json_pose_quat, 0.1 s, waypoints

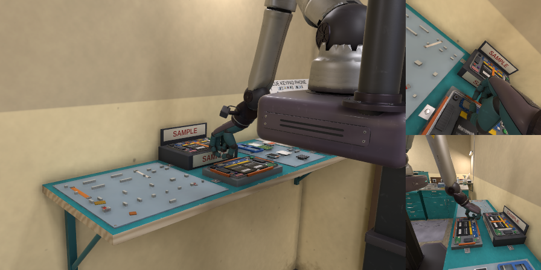R 497 -135 40, 0 0 -100, 100 -1 0, 0, tips 18 36 106, 19 58 107, 7 43 74, -10 40 66, -21 39 59. Base. Camera -255 677 355, 70 -68 -21, -69 -72 3
{"arm": {"position": [0.497, -0.135, 0.040], "rotation": [0.001, -0.712, -0.702, -0.001], "gripper": 0.000, "thumb": [0.018, 0.036, 0.106], "index": [0.019, 0.058, 0.107], "middle": [0.007, 0.043, 0.074], "ring": [-0.010, 0.040, 0.066], "little": [-0.021, 0.039, 0.059]}, "base": [0.000, 0.000, 0.000]}

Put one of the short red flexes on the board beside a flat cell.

{"arm": {"position": [0.482, -0.093, 0.040], "rotation": [0.000, -0.746, -0.666, -0.002], "gripper": 0.016, "thumb": [0.017, 0.025, 0.107], "index": [0.017, 0.069, 0.107], "ring": [-0.010, 0.040, 0.067]}}
